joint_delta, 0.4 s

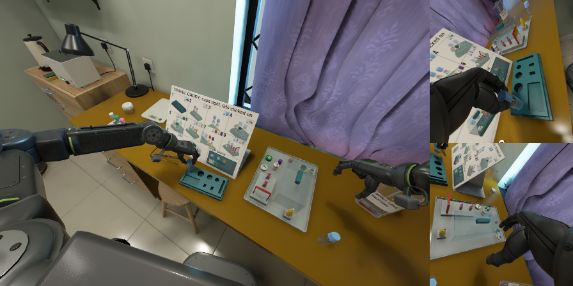R joints 117 91 -121 130 79 -51 13, 420 -300 964, 0 0 -100, 88 48 0, 62, tips 12 2 104, 20 77 105, 6 76 105, -9 34 56, -18 33 50. L joints 71 68 -94 111 97 -38 -32, 447 208 847, -1 -4 -100, -42 91 -3, 16, tips 11 -24 105, 21 -53 106, 5 -53 106, -8 -36 47, -17 -33 45. Torso joints 703. Base. Head 14 49. Camera 128 19 1370, 64 16 -75, 25 -97 0

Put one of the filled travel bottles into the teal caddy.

R500500500500500500500501t500501500i500500500m500501500r500500500l501500500 L509493469490504523490485t501481494i498510497m500508496r500500500l501500500 B500500500 E499500
